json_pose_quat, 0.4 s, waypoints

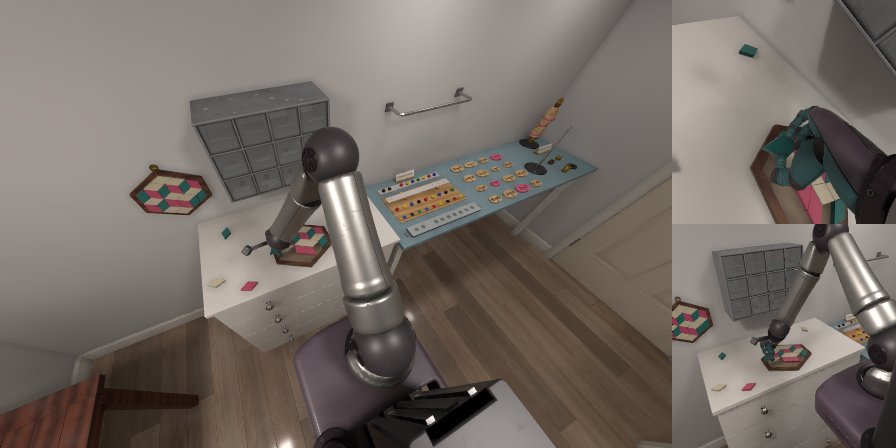R 546 135 48, 0 0 -100, 100 6 0, 17, tips 17 24 107, 17 68 107, 6 44 66, -10 41 59, -21 40 54. Base. Camera 12 123 796, 57 -26 -78, -42 -91 0
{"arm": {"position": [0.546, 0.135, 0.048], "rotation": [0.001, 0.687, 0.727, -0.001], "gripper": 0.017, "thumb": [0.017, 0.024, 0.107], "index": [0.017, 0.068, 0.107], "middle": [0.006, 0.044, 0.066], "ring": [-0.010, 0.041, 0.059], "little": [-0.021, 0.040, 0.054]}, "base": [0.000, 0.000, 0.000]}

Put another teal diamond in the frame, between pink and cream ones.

{"arm": {"position": [0.524, 0.096, 0.043], "rotation": [-0.003, 0.557, 0.831, 0.001], "gripper": 0.002, "thumb": [0.017, 0.027, 0.106], "index": [0.018, 0.065, 0.106]}}
